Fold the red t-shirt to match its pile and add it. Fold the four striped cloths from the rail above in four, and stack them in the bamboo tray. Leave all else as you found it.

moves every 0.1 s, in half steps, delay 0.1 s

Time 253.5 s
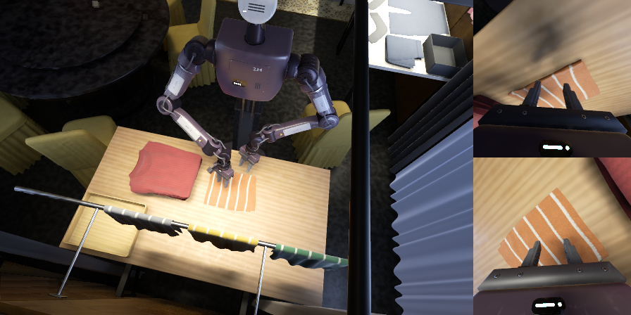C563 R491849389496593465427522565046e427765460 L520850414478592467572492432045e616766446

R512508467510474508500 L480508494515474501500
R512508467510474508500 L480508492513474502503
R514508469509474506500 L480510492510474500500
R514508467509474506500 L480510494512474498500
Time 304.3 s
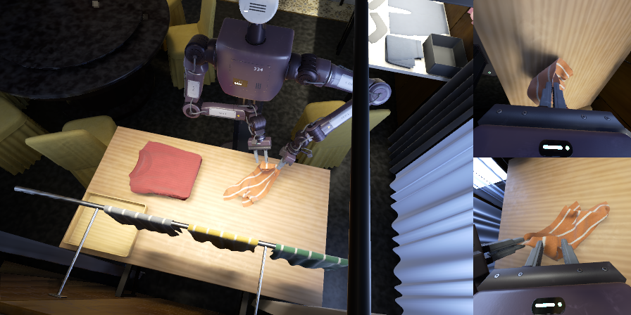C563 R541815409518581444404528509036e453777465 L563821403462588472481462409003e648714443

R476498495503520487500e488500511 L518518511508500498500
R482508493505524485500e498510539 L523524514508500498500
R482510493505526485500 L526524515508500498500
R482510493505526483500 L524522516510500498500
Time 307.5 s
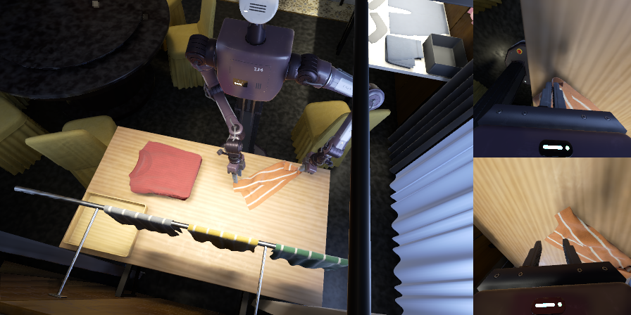C563 R511831390512592463543529585042e479777496 L602855417470595506479500402003e646724445

R484508491513528493500e492506469
R482510491513528493500e491506467
R482510491513526493503e494504471
R482510491513526493500e494504469
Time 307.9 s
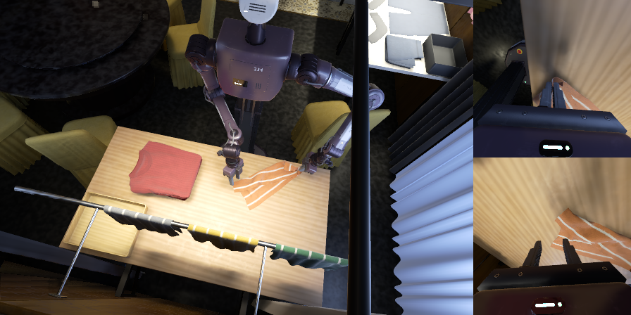C563 R507834388510595469562518576042e479778490 L602854417470595506479500402003e646724445

R482508491513528495500e494502469
R482508491513528495500e500500467
R482510491513528495500e501500467
R484510491512528498500e495500466
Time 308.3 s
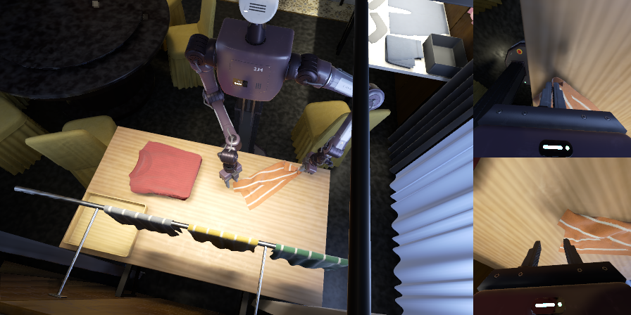C563 R503836386509597478578508562045e478778484 L602854417470595506479500402003e646724445

R482510491512528498500e493500467
R482510491512530498500e493500467
R484508491512528498500e494498469
R489504496508516498500e498498478
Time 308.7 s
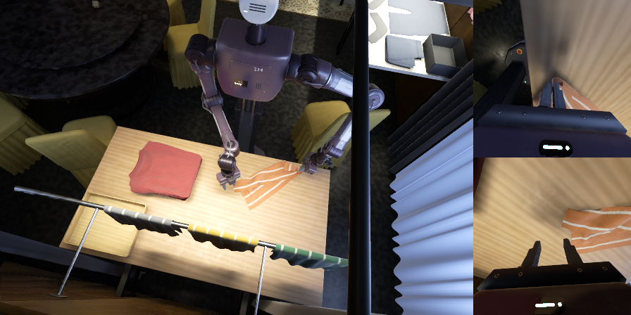C563 R500839383506599485590501543045e477779477 L602854417470595506479500402003e646724445

hold
hold
hold
L500498502500500500511
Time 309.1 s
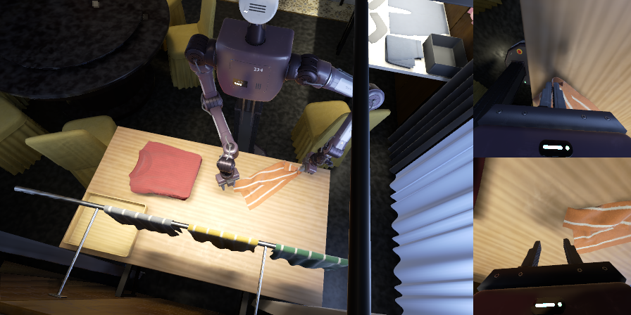C563 R499839382506599487592500539045e476778475 L602854417470595506479500402003e646724445

L502496502500500500525
L504494499
L504488499500500500529
L507460494
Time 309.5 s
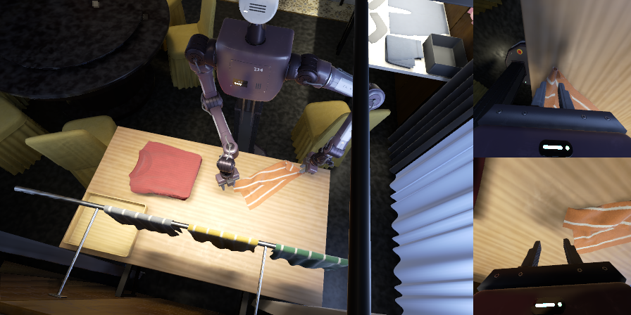C563 R499839382506599487592500539045e477778475 L603854417470595507479500402031e646723444

L506436489498502500500
L482450479494506499500
L453476469489512498500
L440490463487516498500
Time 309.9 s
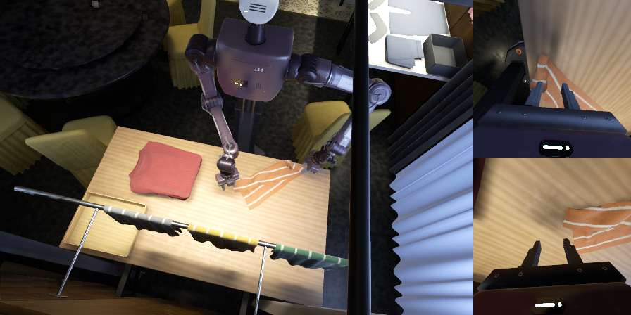C563 R499839383506599487592500539045e477778475 L601844413470595504476497403038e648715443

L438492464489516498500
L440492463489516498500
L440494463489516498503
L440496463491516496500
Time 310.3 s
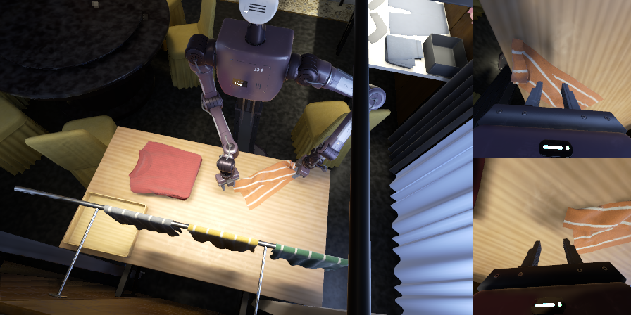C563 R499839382506599487592500539045e477778475 L588842404472596500464489407038e646722442

L444496466493516495500
L465498480495510497500
Re489500498
R498500502 L496498501500502500500
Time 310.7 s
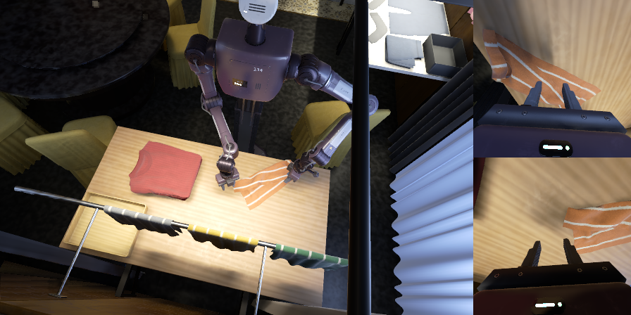C563 R499839382506599487592500539045e476778475 L578842397474597498455486412041e642732440

R501508504498506500500 L477500488498508498500
R505518505498510500500 L452502473495514497500
R507522505498512500500 L440504463497516496500
R505522505498512498500 L439508461499518494500
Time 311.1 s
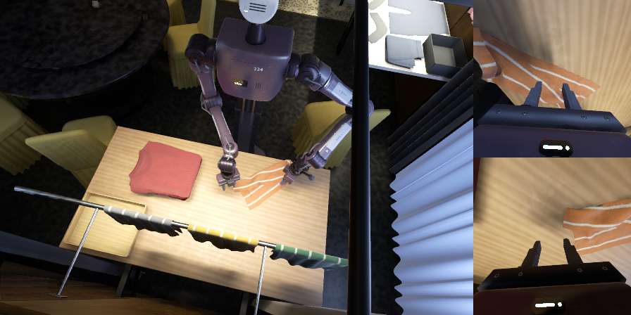C563 R500842383504599486594501535045e476778476 L571843393475597498448485416041e639737438

R505522505498512498500e505500505 L440510463499520494500
R505520505496512499500e498502502 L442510467499518496500
R503512505498508500500e494502501 L463506481499510496500
Re489502496 L487500497500504498500
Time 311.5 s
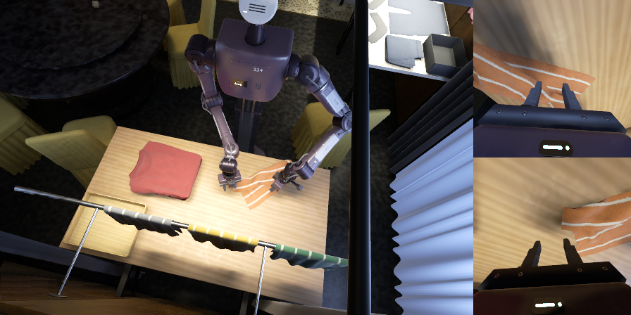C563 R501847383504599484597500526045e477778477 L559845385478598501437487424041e628748430

R500498502 L496500501
R503506504498504498500e496500499 L477506488502508498500
R505516505498510498500 L453514471503516495503
R503524505498512498500 L439520461505518495500
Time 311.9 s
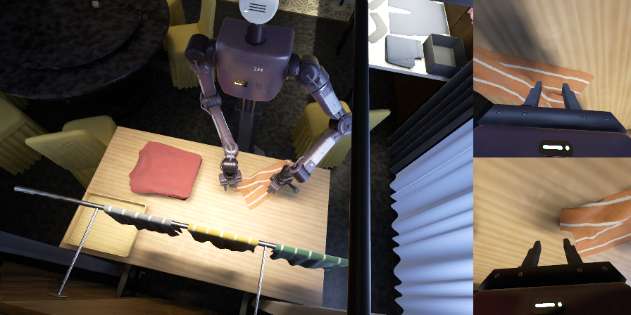C563 R502848384503599483597501523045e475779477 L555846383480598503433489427041e624751427

R505524503496512499500 L437522462507520494500
R505522505496512501500 L440522463507520494500
R507520507498512498500 L442524465507520494500
R509520506498512498500e503500495 L442526465507520496500
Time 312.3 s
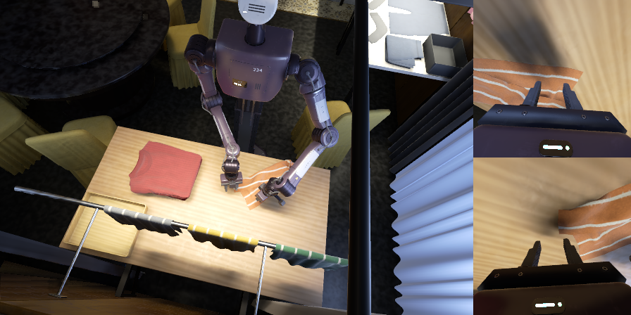C563 R504854384502598481599501514045e476779478 L541852373485598511422495438044e605756415

R507522507498510498500e497500495 L442526467507518496500
R501524504498506498500e496500493 L463528479505512497500
R500526502e500498490 L489530494
R500522502e500500488 L503528504
